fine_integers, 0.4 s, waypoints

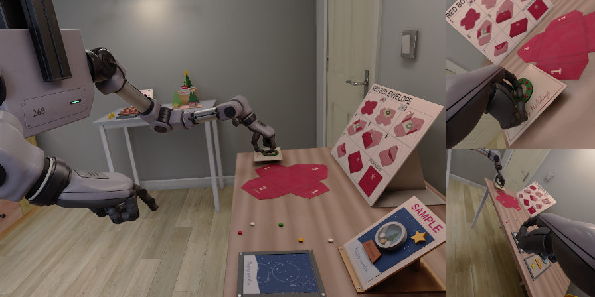R 459 -270 185, 8 15 -98, 50 85 17, 0, tips 33 78 95, 26 110 121, 5 40 64, -11 38 59, -27 36 55. L 521 513 22, 0 0 -100, -100 1 0, 1, tips 16 -33 108, 22 -55 109, 5 -45 64, -12 -42 57, -28 -39 52. Base. Camera 782 -606 456, -35 88 -33, 94 33 -10
45949,-27024,18499,8041,29829,2610,0,3285,7821,9457,2646,11025,12134,500,4043,6421,-1124,3766,5878,-2674,3570,5455,52143,51277,2174,-22150,22274,13,107,1558,-3349,10778,2155,-5454,10901,500,-4458,6414,-1167,-4208,5715,-2759,-3949,5182,0,0,0

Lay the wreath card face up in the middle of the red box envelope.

45942,-27044,18504,8041,29829,2608,16,3308,7811,9451,2638,10971,12127,500,4045,6412,-1103,3770,5869,-2661,3556,5477,52112,51241,3434,-22147,22275,14,0,1658,-3843,10585,2178,-5110,10729,500,-4543,6224,-1166,-4296,5533,-2736,-3958,5170,0,3,0
